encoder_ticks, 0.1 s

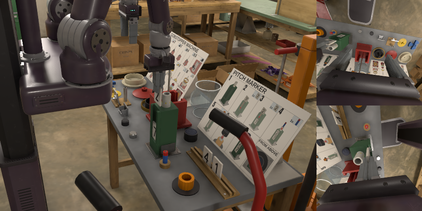R joints -30 23 26 114 -1 17 -60, 331 -30 270, -1 -1 -100, -100 -2 1, 5. L joints -3 -2 10 138 0 34 3, 290 178 401, 0 0 -100, 0 100 0, 94. Torso joints 855. Base. Camera -75 -965 743, 35 81 -47, 92 -38 4
1701,2307,2345,3350,2039,2245,1366,5,2013,2021,2162,3619,2046,2439,2084,94,855,0,0,2048

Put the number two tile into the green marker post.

1696,2310,2344,3346,2053,2246,1358,0,2013,2021,2162,3619,2047,2439,2083,94,855,0,0,2048
